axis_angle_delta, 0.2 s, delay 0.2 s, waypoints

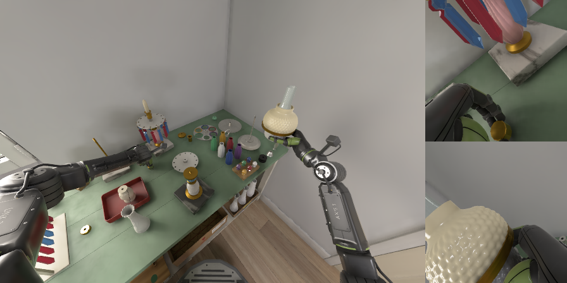R 563 -253 291, 56 82 -11, 83 -56 0, 72, tips 16 5 124, 23 91 126, 5 93 125, -10 43 56, -22 41 51. L 588 355 25, 0 -1 -100, -76 -65 1, 22, tips 15 -27 124, 24 -64 126, 7 -63 125, -10 -40 63, -21 -39 57. Base. Head 1 43. Camera 108 1 666, 73 1 -68, 1 -100 0

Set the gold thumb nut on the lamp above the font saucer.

right position: -0.1 0.0 0.2; rotation: -0.59 -0.81 -0.02 0.2; gripper: 5.7; thumb: 0.6 5.5 -1.7; index: -0.2 -3.1 -0.3; middle: 0.2 -3.1 -0.6; ring: -0.1 -0.1 0.1; little: 0.0 0.0 0.0
left position: -1.6 -2.6 7.1; rotation: 0.00 -0.01 -1.00 11.3; gripper: 0.7; thumb: 0.1 -1.3 -0.3; index: -0.1 0.7 -0.2; middle: 0.0 0.5 -0.2; ring: 0.0 0.0 -0.4; little: 0.0 -0.1 -0.4
base: 0.0 0.0 0.0
head: -0.6 -0.9
